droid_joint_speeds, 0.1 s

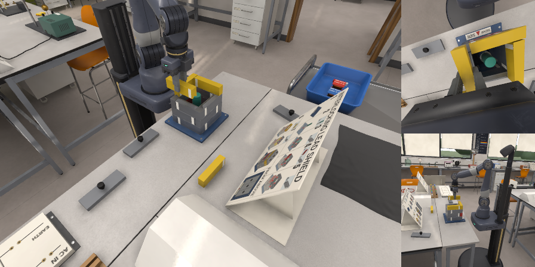R joints 23 6 103 -1 71 157, 348 -122 206, -1 0 -100, 0 100 0, 25. Torso joints 559. Base. Camera 820 -595 644, -44 54 -72, 79 61 -3

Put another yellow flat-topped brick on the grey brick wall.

[0.00, 0.05, 0.08, 0.00, -0.13, 0.00, 1.00, 0.000, 0.000, 0.000, 0.00]
